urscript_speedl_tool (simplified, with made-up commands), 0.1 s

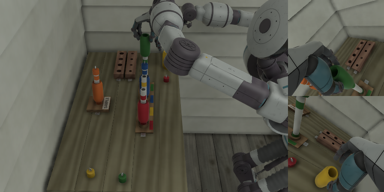R 138 1091 1945, 0 100 0, -100 0 3, 69, tips 21 13 153, 33 102 154, 9 103 154. L 2 905 1719, 0 100 0, 85 0 -53, 48, tips 21 -23 153, 34 -91 154, 9 -91 155. Base. Camera 1240, 0 60 80, 100 0 0

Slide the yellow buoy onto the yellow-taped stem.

right: speedl(in_tool([0.000, 0.000, 0.000, 0.00, 0.00, 0.00]), a=5)
right: rq_move(107)
right: set_thumb([0.000, 0.000, 0.000])
right: set_index([0.000, 0.000, 0.000])
right: set_middle([0.000, 0.000, 0.000])
left: speedl(in_tool([0.000, 0.000, 0.027, 0.00, 0.00, 0.00]), a=5)
left: rq_move(184)
left: set_thumb([0.000, 0.000, 0.000])
left: set_index([0.005, 0.011, -0.001])
left: set_middle([0.000, 0.000, 0.000])
set_base([0.000, 0.000, 0.00])
